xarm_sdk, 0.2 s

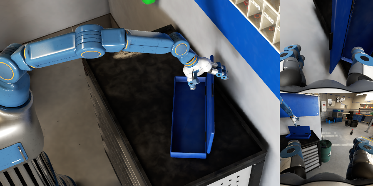R 377 -83 1362, 49 87 -9, 87 -50 -4, 115, tips 0 -72 116, 15 70 117, -15 70 117. L 307 824 1219, 22 46 -86, -37 -77 -52, 114, tips 0 70 116, 15 -67 118, -15 -67 118. Camera 1318 211 2557, -61 20 -76, 40 91 -8
right.set_servo_cartesian([377.4, -82.9, 1362.0, -157.5, -84.4, 37.9])
right.set_gripper_position(850)
right.move_thumb(0.0, -71.6, 115.8)
right.move_index(15.3, 70.4, 117.4)
right.move_middle(-15.3, 70.4, 117.4)
left.set_servo_cartesian([306.6, 824.4, 1218.6, -149.0, 0.0, -25.9])
left.set_gripper_position(849)
left.move_thumb(0.0, 70.1, 115.9)
left.move_index(15.2, -66.9, 117.7)
left.move_middle(-15.2, -66.9, 117.7)

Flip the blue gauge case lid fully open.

right.set_servo_cartesian([377.3, -82.9, 1362.0, -157.5, -84.4, 38.0])
left.set_servo_cartesian([291.2, 797.8, 1245.3, -154.7, -0.2, -25.7])
left.set_gripper_position(850)
left.move_thumb(0.0, 71.0, 115.7)
left.move_index(15.2, -70.2, 117.7)
left.move_middle(-15.2, -70.2, 117.7)
